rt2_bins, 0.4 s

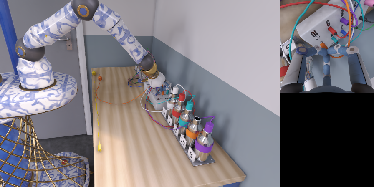R 693 -44 113, 55 32 -77, 63 43 64, 2, tips 0 -7 131, 9 3 132, -9 3 133. Base. Camera 319 -874 559, 25 85 -47, 97 -25 6

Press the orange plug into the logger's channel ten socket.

0 127 129 122 132 138 128 255 128 128 128 128 128 128 128 128 128 128 128 128
